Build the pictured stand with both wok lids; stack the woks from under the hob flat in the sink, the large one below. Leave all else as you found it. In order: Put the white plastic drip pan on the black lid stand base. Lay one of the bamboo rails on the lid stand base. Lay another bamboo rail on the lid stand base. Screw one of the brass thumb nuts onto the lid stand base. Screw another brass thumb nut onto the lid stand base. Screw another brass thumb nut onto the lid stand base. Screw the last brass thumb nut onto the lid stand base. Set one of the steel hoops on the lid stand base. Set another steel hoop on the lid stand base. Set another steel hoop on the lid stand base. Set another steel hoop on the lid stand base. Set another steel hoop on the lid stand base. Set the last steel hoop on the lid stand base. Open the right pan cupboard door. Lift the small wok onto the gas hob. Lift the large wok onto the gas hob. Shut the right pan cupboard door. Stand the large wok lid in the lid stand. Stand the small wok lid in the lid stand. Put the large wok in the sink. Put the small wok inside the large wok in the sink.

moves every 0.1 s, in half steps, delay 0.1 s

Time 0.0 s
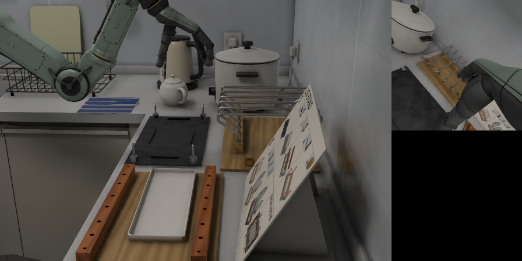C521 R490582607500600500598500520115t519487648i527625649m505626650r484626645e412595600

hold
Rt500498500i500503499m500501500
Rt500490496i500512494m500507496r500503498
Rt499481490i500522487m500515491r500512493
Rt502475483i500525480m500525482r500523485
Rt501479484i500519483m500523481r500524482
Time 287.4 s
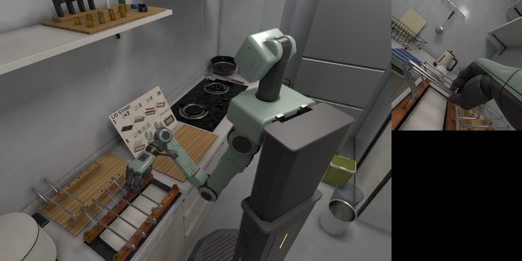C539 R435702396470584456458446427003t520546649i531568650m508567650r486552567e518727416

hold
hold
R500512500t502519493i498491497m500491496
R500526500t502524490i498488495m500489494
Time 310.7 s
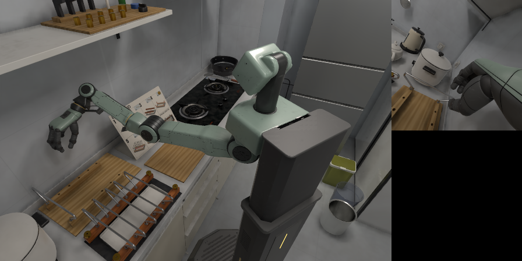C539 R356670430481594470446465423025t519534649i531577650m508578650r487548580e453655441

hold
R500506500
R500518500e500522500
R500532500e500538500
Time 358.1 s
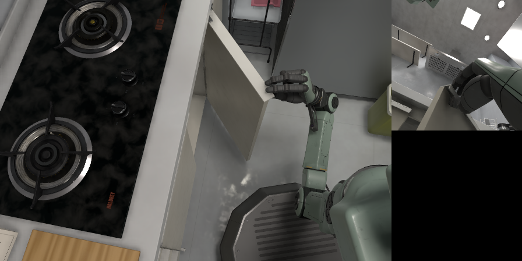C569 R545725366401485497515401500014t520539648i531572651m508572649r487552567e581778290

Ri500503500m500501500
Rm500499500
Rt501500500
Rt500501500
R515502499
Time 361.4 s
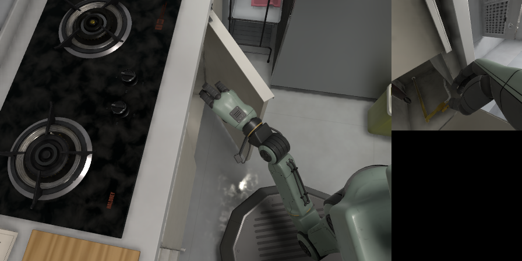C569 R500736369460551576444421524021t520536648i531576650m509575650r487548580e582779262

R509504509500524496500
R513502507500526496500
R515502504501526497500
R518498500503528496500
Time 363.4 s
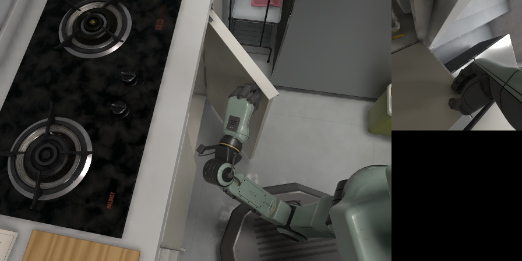C569 R533731364556550566498421562020t520536648i531576650m509575650r487548580e566779276

R579500550499536498500
R585500558503532505500m500501500
R584500565506526513500
R580498572509520518500
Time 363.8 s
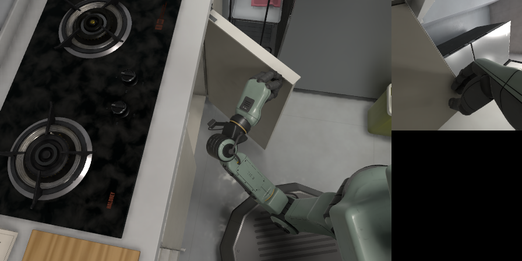C569 R551732374571550550514421560021t520536648i531576650m508575650r487548580e562778282

R578496575511514521500
R571496574511510521500
R559498573509506518500
R547498568508504512500
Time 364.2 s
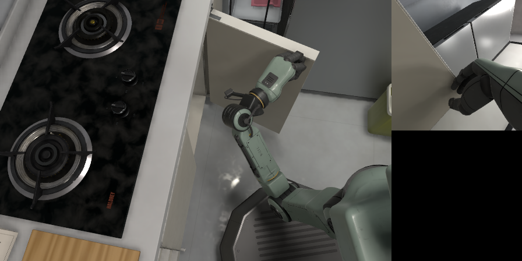C569 R568731389569558544533421552021t520536648i531576650m508576650r487548580e561776292

R538500564506502508500
R532500560504500504500
R528498560504498503500
R518500545
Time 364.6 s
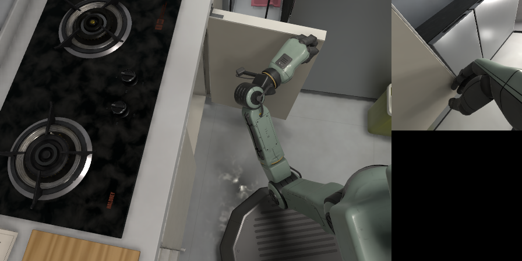C569 R577731404566561544540422547021t520536648i530576649m508576650r487548580e561774301

R507500519
hold
hold
R498500501
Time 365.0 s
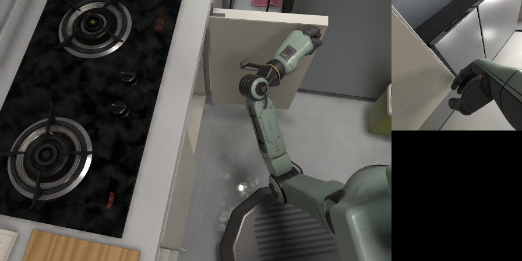C569 R579731409565561545540422547021t520536648i531576650m508576650r487548580e561773304

hold
hold
R499500503
hold
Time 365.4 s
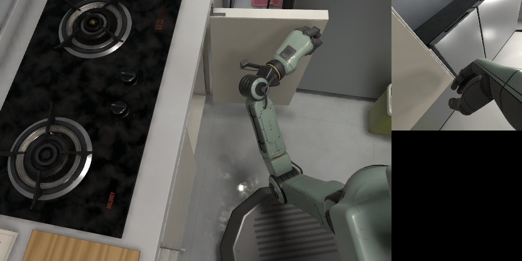C569 R579731409565561545540421547021t520536648i531576650m508576650r487548580e561773304

hold
R501500502
R507500519
R514500538
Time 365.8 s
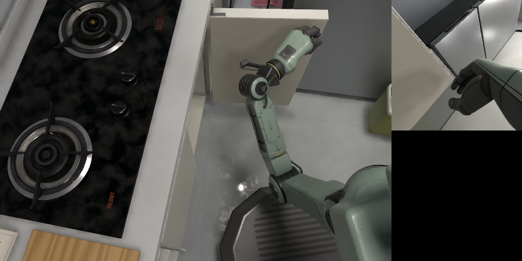C569 R579731410565561545540421547021t520536648i531576650m508576650r487548580e561772304

R516498541
R512500537
R508500534
R509498531
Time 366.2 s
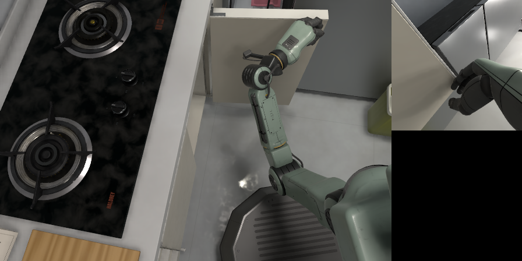C569 R582731419565561545540422547021t520536648i531576650m508576650r487548580e561770310

R507500519
hold
hold
hold
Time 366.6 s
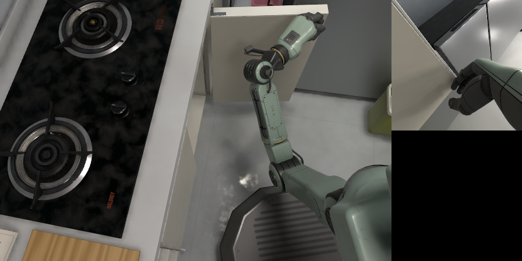C569 R583731422565561545540422547021t520536648i530576650m508576650r487548580e561769313

hold
hold
R502500499
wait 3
R490508489496490502500t500496500i500505500m500504500
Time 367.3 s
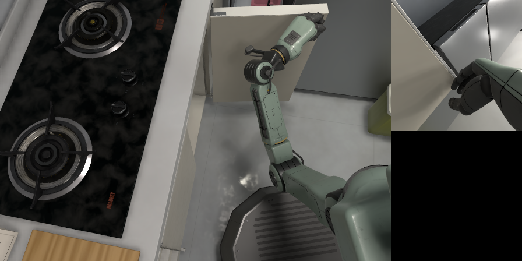C569 R584731422565561545540421547021t520536648i530576650m508576650r487548580e561769313

R479518479493480504500t500492500i500508500m500508500
R474524475491474504500t500489500i500511500m500511500
R471530478488468504500t500489500i500511500m500511500
R471532481486466503500t500489500i500511500m500511500
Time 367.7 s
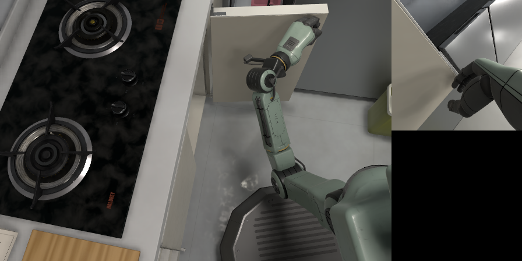C569 R579735419558564550535425555035t519529648i530583650m508583650r487548580e563772306

R471530486487468504500t500491500i500509500m500509500
R470532488485468505500
R470532490485466505500
R470532490487466504500
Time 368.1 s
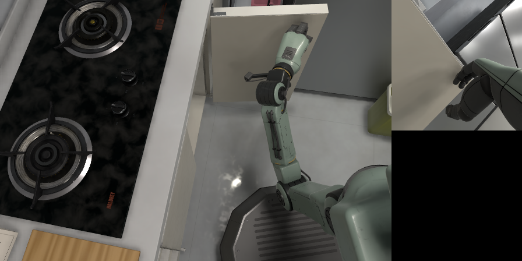C569 R572742416543571556521432571059t519518648i531595650m508595650r487548580e567775298

R470534490487468504500
R471534492487468504500
R470534493487466506500
R470532493487466506500
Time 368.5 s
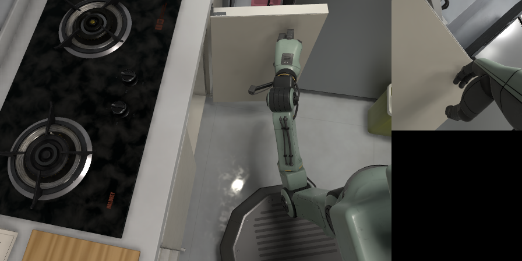C569 R565750414526578556504441580060t519517648i531596650m508596650r487548580e571777292

R470534493487466506500
R470536493486466507500
R470536495486468507500
R469536495488468508500
